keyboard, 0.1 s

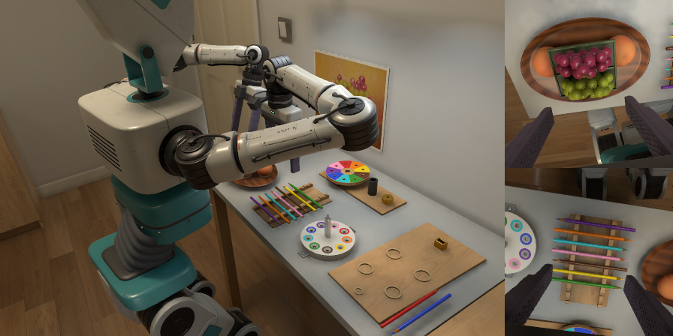R 38 534 952, 0 100 0, -50 0 87, 99. L -85 547 1176, -28 95 -16, 50 0 -87, 98. Base. Camera 702, -5 50 86, 100 9 0

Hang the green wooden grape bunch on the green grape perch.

L> a12 r13 s1 i2 l3
